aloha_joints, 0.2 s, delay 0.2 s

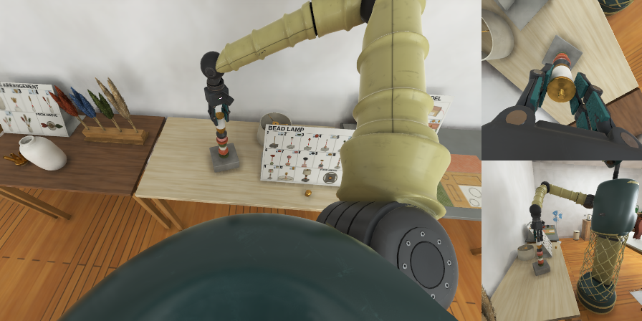R joints 117 47 45 107 102 62 -130, 717 -280 323, -1 0 -100, 1 100 0, 40. Torso joints 820. Base. Head -30 55. Camera 113 -37 918, 50 -29 -82, -50 -87 0
[2.041, 0.815, 0.784, 1.866, 1.779, 1.086, -2.263, 0.36, 0.820, 0.000, 0.000, 0.000, -0.523, 0.958]

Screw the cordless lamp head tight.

[2.079, 0.790, 0.726, 1.864, 1.818, 1.044, -1.462, 0.29, 0.820, 0.000, 0.000, 0.000, -0.520, 0.957]
